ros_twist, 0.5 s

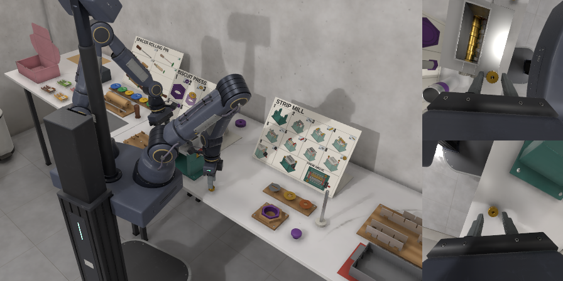R 234 -303 50, 0 0 -100, 95 31 0, 41. L 303 -30 152, -2 -25 -97, -100 4 1, 40. Base. Camera -879 -945 1148, 71 41 -57, 50 -87 0

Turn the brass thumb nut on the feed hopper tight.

right_twist: {linear: {x: 0.000, y: -0.001, z: 0.000}, angular: {x: 0.00, y: 0.00, z: 0.00}}
right_gripper: {position: 0.041}
left_twist: {linear: {x: 0.001, y: -0.003, z: 0.002}, angular: {x: 0.43, y: -0.03, z: 0.00}}
left_gripper: {position: 0.000}
cmd_vel: {linear: {x: 0.000, y: 0.000}, angular: {z: 0.000}}
